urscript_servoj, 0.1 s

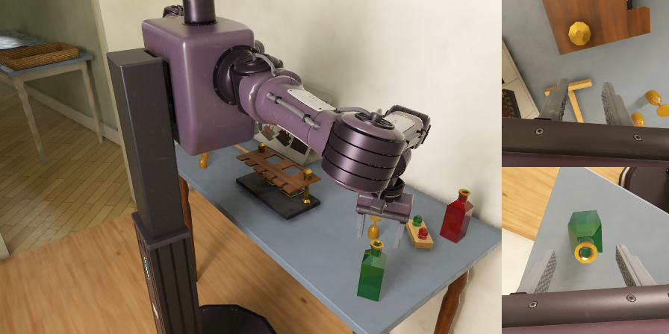R joints 98 97 -115 127 -77 -11 83, 292 -382 182, 0 0 -100, -60 80 0, 72. L joints 105 74 -124 121 -71 -6 -148, 362 318 183, 0 0 -100, -97 23 0, 40. Torso joints 822. Base. Camera -307 -869 780, 42 76 -49, 87 -49 -3
servoj([1.7135, 1.6910, -2.0117, 2.2245, -1.3418, -0.1936, 1.4447]) # right
rq_move(88) # right
servoj([1.8362, 1.2888, -2.1584, 2.1130, -1.2468, -0.1008, -2.5879]) # left
rq_move(162) # left
set_torso([0.822])
set_base([0.000, 0.000, 0.0000])

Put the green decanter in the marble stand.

servoj([1.6619, 1.6593, -2.0549, 2.1889, -1.2408, -0.2284, 1.4102]) # right
set_base([0.000, 0.000, 0.0001])
